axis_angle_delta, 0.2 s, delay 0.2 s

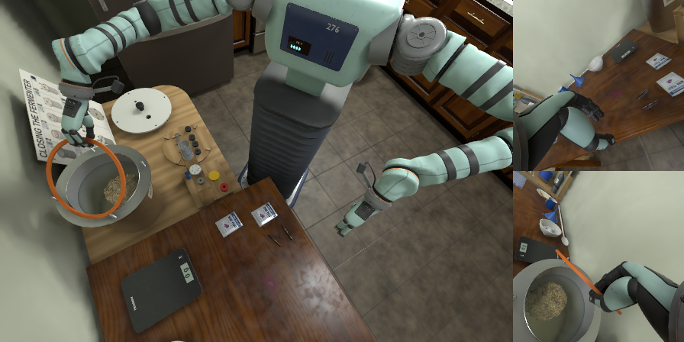R 564 -406 335, 16 3 -99, 97 16 17, 0, tips 12 37 103, 17 44 105, 4 42 104. L 411 289 223, 0 0 -100, -97 26 0, 32, tips 13 -17 104, 17 -61 105, 3 -62 105. Base. Camera 686 90 868, -42 -13 -90, -44 90 7

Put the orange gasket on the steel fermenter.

right position: -3.4 -0.6 -5.9; rotation: -0.14 0.94 0.30 7.8; thumb: 0.2 1.0 -0.3; index: 0.0 -0.7 -0.3; middle: -0.1 -0.2 -0.1
left position: 0.0 0.0 0.0; gripper: 3.3; thumb: 0.0 0.0 -0.1; index: 0.0 0.0 0.0; middle: 0.0 0.0 0.0
base: 0.0 0.0 0.0
